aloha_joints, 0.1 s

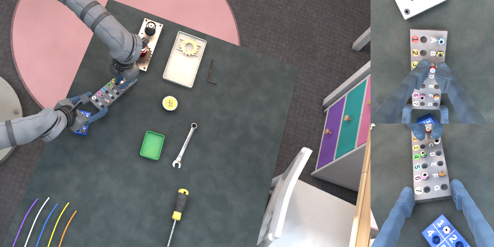R joints 42 13 -54 69 82 -56 -24, 626 79 23, 27 70 -67, 93 -36 0, 59. L joints 57 12 -44 50 80 -115 -56, 674 181 50, 1 0 -100, 89 -46 1, 10. Camera 875 -466 1576, 3 37 -93, 91 37 18
[1.003, 0.207, -0.777, 0.880, 1.396, -2.001, -0.981, 0.08, 0.734, 0.223, -0.944, 1.206, 1.439, -0.978, -0.421, 0.47]

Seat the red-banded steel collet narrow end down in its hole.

[0.994, 0.259, -0.753, 0.885, 1.411, -2.013, -0.960, 0.08, 0.734, 0.223, -0.944, 1.206, 1.440, -0.979, -0.422, 0.43]
